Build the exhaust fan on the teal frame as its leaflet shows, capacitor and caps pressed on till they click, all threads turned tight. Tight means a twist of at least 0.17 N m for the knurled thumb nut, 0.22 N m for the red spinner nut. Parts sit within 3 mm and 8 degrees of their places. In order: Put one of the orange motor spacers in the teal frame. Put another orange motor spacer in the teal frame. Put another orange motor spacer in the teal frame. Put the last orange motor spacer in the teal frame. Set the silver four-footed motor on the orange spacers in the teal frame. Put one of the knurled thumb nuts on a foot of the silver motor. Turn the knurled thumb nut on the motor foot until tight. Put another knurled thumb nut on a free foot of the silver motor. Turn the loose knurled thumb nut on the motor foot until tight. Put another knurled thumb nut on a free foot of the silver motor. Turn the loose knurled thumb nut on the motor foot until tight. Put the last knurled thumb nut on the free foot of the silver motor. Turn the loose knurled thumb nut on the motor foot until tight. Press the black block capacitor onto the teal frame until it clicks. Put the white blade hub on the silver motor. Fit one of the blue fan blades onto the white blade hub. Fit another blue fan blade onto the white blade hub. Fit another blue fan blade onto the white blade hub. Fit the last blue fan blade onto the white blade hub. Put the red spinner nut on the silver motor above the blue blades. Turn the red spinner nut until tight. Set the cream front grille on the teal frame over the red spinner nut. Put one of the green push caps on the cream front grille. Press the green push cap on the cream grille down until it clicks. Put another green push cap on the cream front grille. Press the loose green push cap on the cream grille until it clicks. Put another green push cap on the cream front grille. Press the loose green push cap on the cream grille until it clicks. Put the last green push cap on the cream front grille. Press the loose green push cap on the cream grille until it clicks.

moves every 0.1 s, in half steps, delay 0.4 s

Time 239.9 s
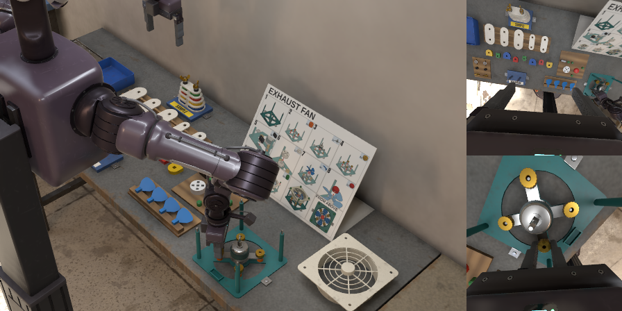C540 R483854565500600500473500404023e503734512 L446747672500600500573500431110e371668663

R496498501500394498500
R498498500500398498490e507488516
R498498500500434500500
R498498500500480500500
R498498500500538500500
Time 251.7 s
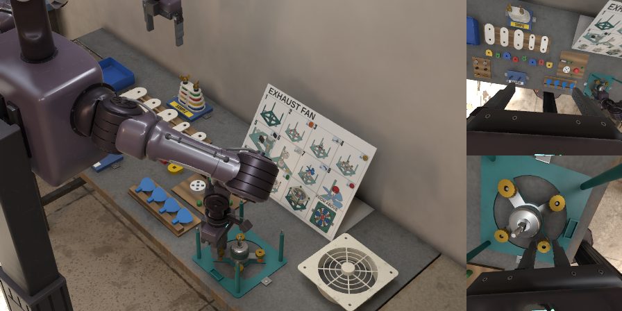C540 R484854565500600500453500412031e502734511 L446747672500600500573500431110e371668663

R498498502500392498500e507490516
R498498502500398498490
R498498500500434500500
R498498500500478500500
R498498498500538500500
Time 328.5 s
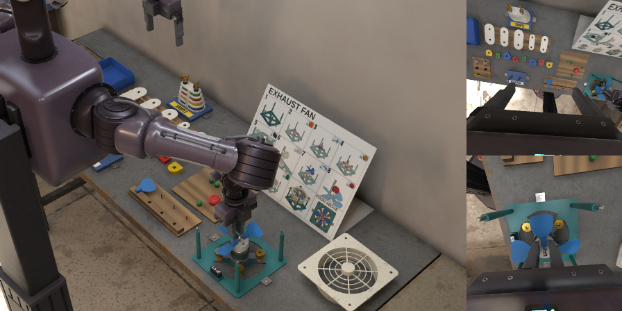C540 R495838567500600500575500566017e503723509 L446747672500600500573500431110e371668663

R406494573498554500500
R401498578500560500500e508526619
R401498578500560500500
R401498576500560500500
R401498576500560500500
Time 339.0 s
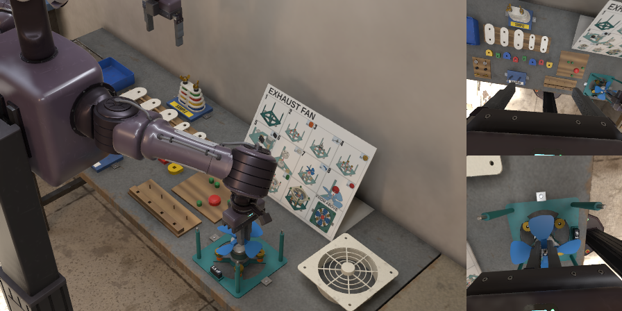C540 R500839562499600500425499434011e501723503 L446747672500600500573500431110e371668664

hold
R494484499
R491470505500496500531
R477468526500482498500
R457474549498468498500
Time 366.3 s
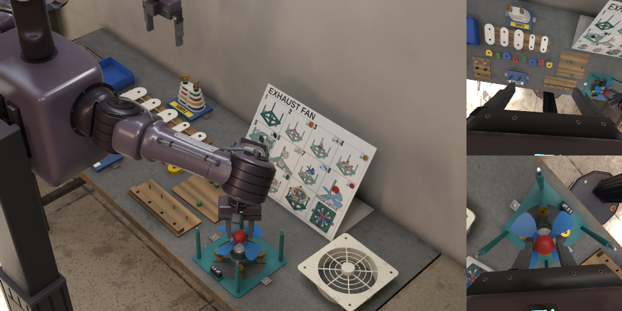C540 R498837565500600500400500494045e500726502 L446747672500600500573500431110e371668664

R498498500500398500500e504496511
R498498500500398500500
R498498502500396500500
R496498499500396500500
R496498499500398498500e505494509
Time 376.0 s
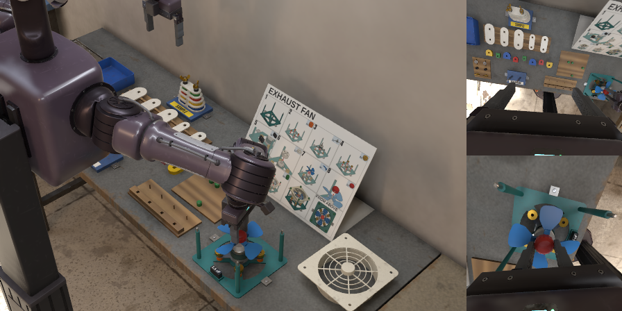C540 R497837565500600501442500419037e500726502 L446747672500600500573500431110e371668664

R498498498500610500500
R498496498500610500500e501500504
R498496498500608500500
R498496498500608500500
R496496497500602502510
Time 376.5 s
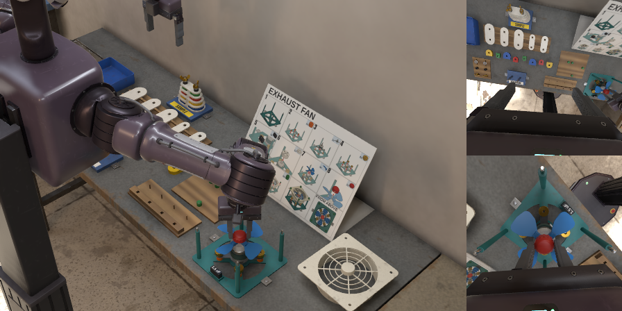C540 R498837565500600500400500510037e500727502 L446747672500600500573500431110e371668663

R496496497500568502508
R496496497500524500500
R496496499500470500500
R496498499500426500500
R498500500500410500500e507494509
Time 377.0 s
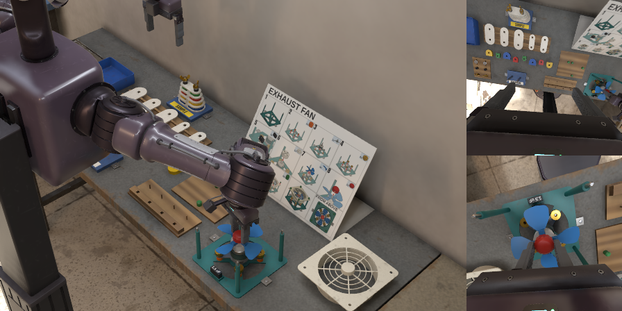C540 R498837565500600500451500587037e500728501 L446747672500600500573500431110e371667664

R498498502500408500500
R498498502500406500500
R496500499500406500500
R496498499500406498500
R496496499500406498500
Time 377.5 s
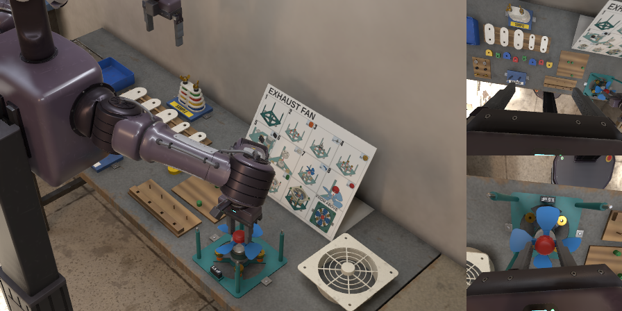C540 R498837564500600500416500555045e500727502 L446747672500600500573500431110e371668664

R496498499500408500500
R498498500500408500500e505494509
R498498500500406500500
R498498500500406500500
R496500499500408500500
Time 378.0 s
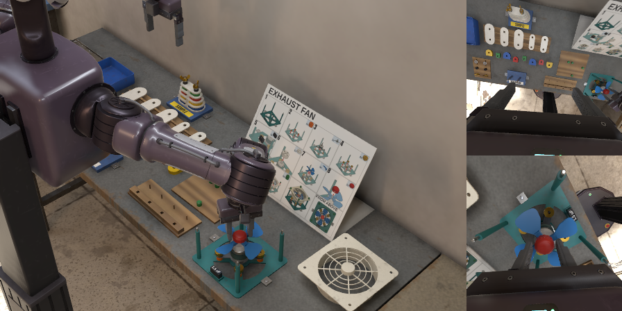C540 R498837565500600500405500469045e500727502 L446747672500600500573500431110e371668663

R496498499500414498460
R498498500500442498460
R498498500500474500460
R498498502500492500460
R496498499500498500490
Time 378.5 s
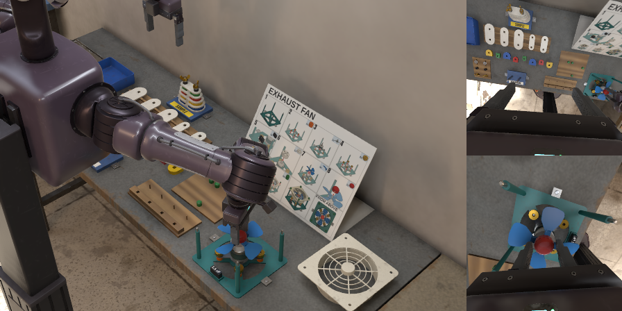C540 R498837565500600500464500407045e500726503 L446747672500600500573500431110e371668664

R496498499500500500490
R496498499500500500490
hold
hold
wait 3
R496498499500522500500
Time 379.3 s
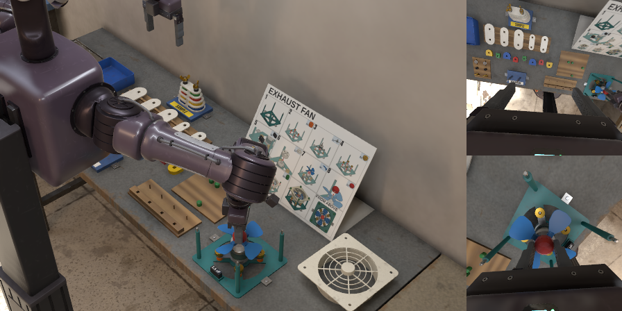C540 R498837565500600500483500401035e500726503 L446747672500600500573500431110e371668664

R496498499500544500500e503498505
R496498499500552500500
R496498499500552500500
R496498499500552500500
R496498499500552500500
R496498499500554500500
R496498499500552500500
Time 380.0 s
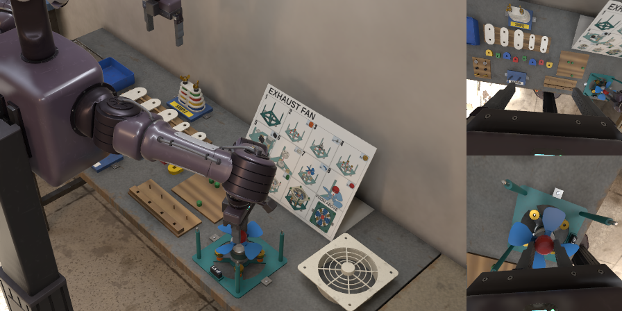C540 R498837565500600500454500411035e501726503 L446747672500600500573500431110e371668664

R498498502500540500500
R496498499500496500500
hold
hold
hold
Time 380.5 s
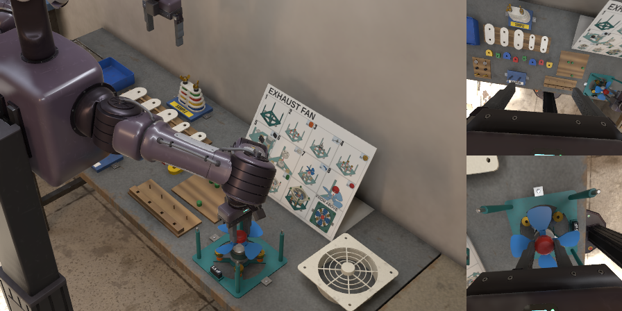C540 R498837564500600500420500440035e500726502 L446747672500600500573500431110e371668664

hold
R498498502500512500500
R498498502500526500500
R498498502500534500500
R498498502500534500500
R498498502500532500500
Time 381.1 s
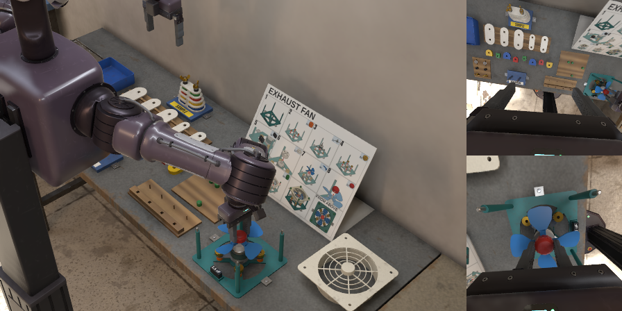C540 R498837565500600500423500437035e500727502 L446747672500600500573500431110e371668664

R498498502500528500500
R498498502500522500500
R498498502502516500500
hold
hold
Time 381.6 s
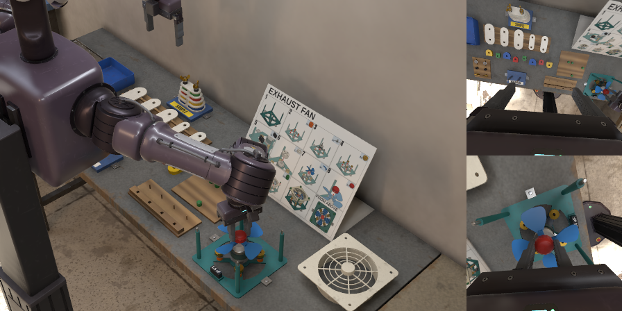C540 R498837565500600500410500456035e500727502 L446747672500600500573500431110e371668664

R498498502500506500513
hold
hold
hold
hold
hold
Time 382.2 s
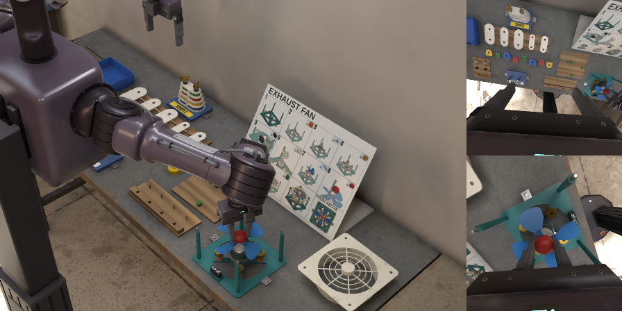C540 R498837565500600500406500465035e500727502 L446747672500600500573500431110e371668664

hold
hold
hold
hold
hold
R496498497
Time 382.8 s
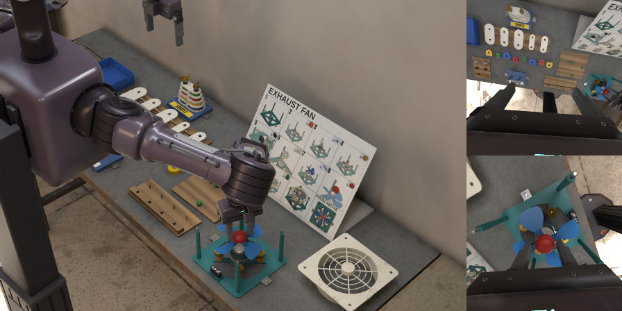C540 R498837565500600500406500466048e500727502 L446747672500600500573500431110e371668664

hold
hold
R496498499
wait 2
R498482500
R503466496500498500503
R528462480500494500500
R559466462500490500500
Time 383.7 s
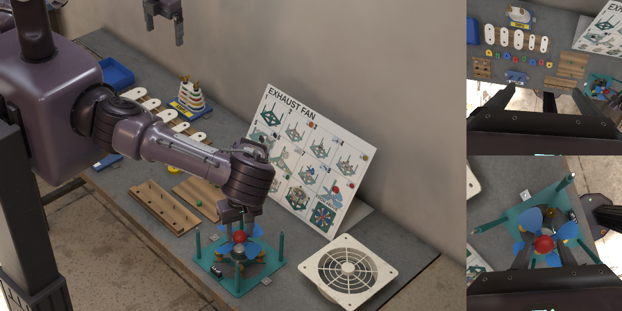C540 R497837565500600500406500467048e500727502 L446747672500600500573500431110e371668664

R588478448500486500500
R605492443500484500503
R616496451500482498503
R622498462498482498503
R624498475498482500500e525504543
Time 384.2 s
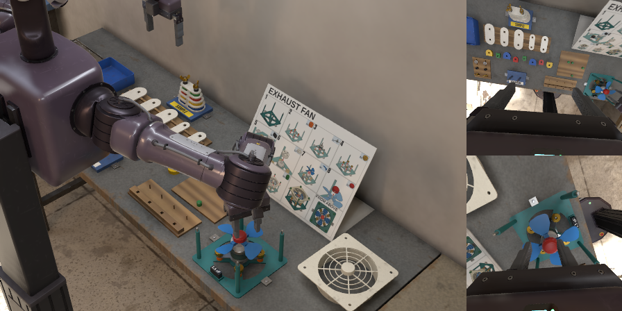C540 R504829560500600500407500463048e497724496 L446747672500600500573500431110e371668664

R625498483500482500500e532504560
R627500483500482498500
R619512482498482498500
R594532486498486498500
R568550492500490498500
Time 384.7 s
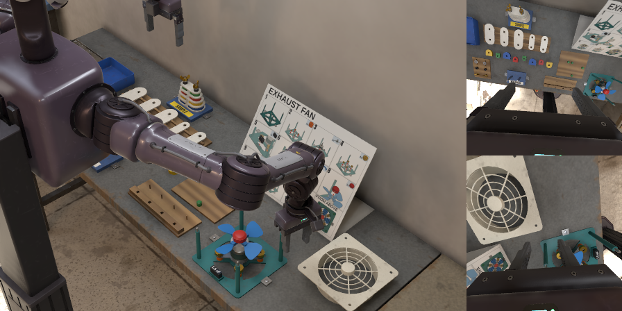C540 R537829548499600500414499448051e498723497 L446747672500600500573500431110e371668664

R538552494500494498500
R513542498
R498524498
hold
hold
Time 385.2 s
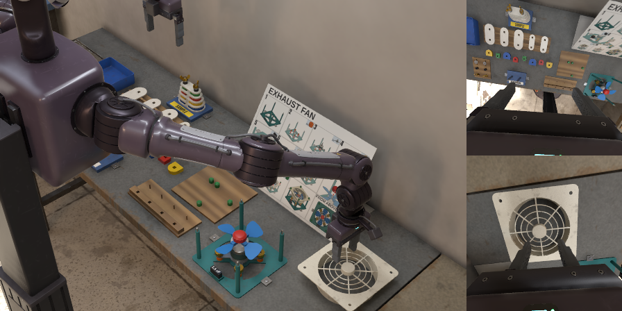C540 R566836545499600500423500436051e505730520 L446747672500600500573500431110e370668664

hold
hold
hold
R494498499
R492498501
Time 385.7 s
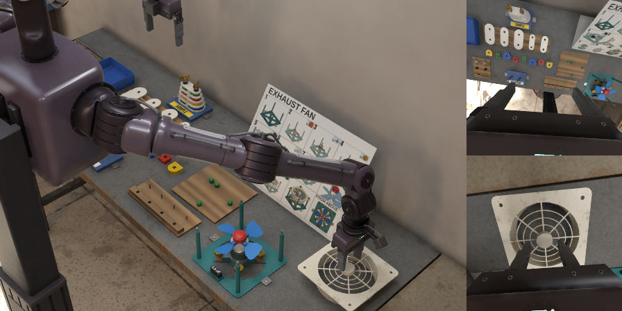C540 R569842545500600500423500436051e505734526 L446747672500600500573500431110e370667664

hold
R494496499
hold
hold
R496510499
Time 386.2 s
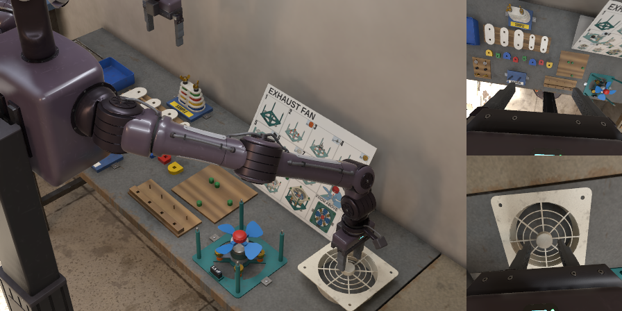C540 R569842545500600500423500436051e505734525 L446747672500600500573500431110e370668664

R496522499
R496522499
R496516499
R494510501
R494506499
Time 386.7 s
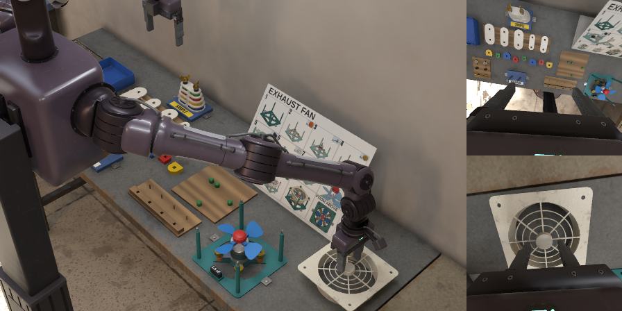C540 R569844545500600500423500436051e505735526 L446747672500600500573500431110e370667664

R494502499
hold
hold
R494496499500500500469
hold
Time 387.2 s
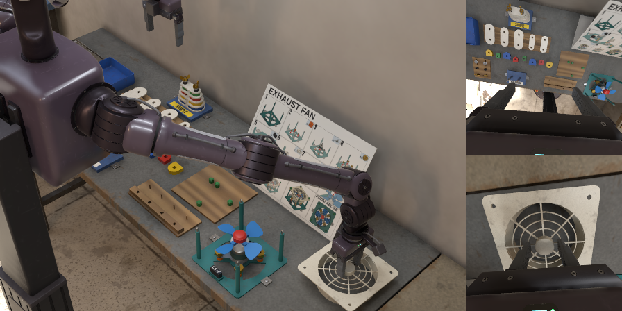C540 R569848545500600500423500436051e504740531 L446747672500600500573500431110e370667664

hold
hold
hold
hold
hold
hold
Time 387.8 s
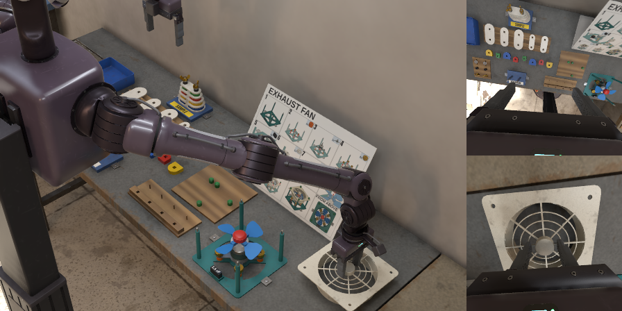C540 R569848545500600500423500436041e504740531 L446747672500600500573500431110e370667664

hold
hold
R492494499
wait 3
R492478501
R492456501
R492434499
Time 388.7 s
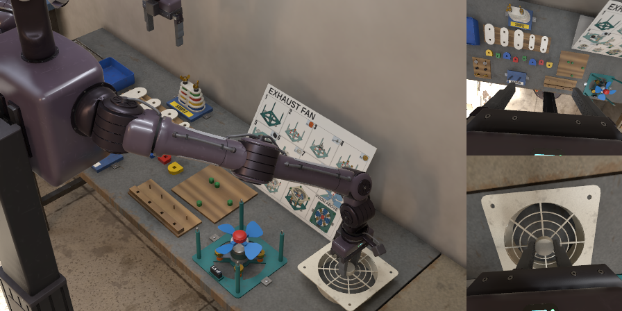C540 R569848545500600500423500436034e504740531 L446747672500600500573500431110e370667664

R488418500e507446461
R484406501
R475402504
R464404508
R451414514
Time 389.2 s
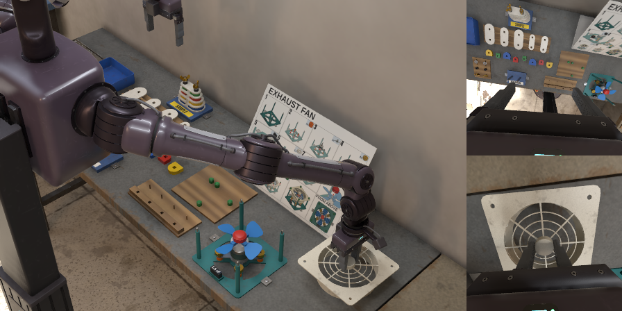C540 R568840545500600500423500436034e505733524 L446747672500600500573500431110e370667664

R432434519
R415458524
R404480524500498500500
R402492526
R400498527500498502500
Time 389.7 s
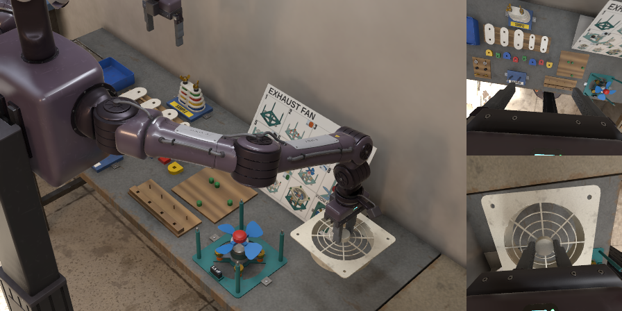C540 R561815547500600500423500436034e503720507 L446747672500600500573500431110e370668664

R400500529
R400500527
R400498525500498500500
R402500528
R402506526
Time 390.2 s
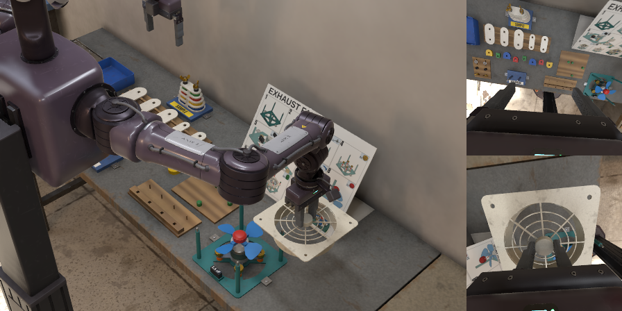C540 R536810553501600500424500435034e497719495 L446747672500600500573500431110e371668664

R408522525e513502519
R419540522502498502500e516504525
R445552515e515508529
R470556507
R489544502500500500500
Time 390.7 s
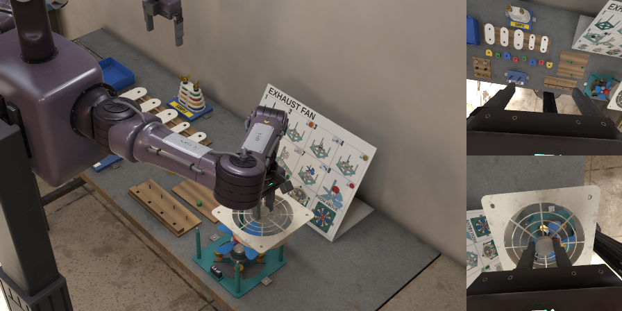C540 R510811561501600500425500434034e495719493 L446747672500600500573500431110e371668664

R496528499
R496512499
hold
hold
hold
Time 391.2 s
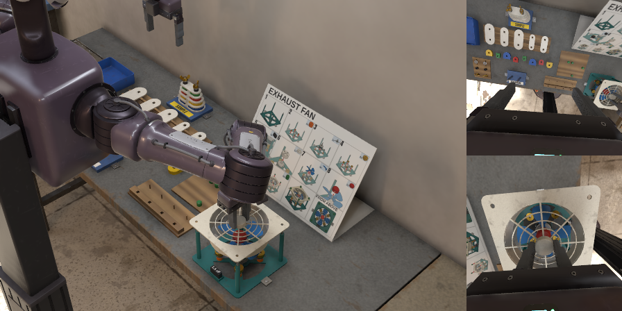C540 R497824564500600500425500433034e499722499 L446747672500600500573500431110e371668663

hold
hold
R500498500
R502500500
hold
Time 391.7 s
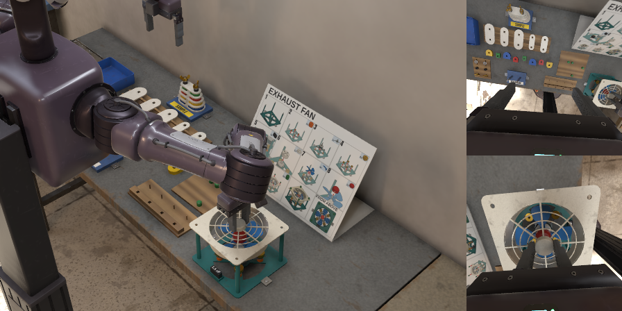C540 R497826564500600500425500433034e499722499 L446747672500600500573500431110e371668664

hold
hold
R496500499
R496504499
R496506499
R498506500
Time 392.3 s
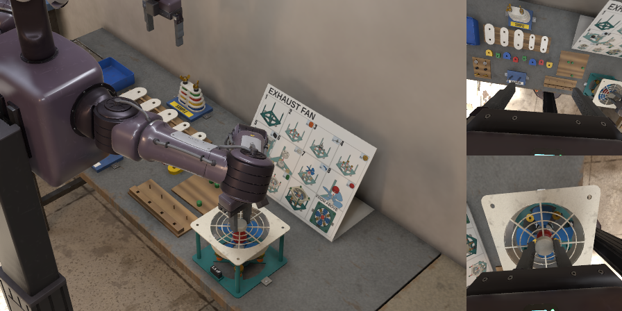C540 R498827564500600500425500433034e499722499 L446747672500600500573500431110e371668663

hold
R496500497
hold
hold
R500498500
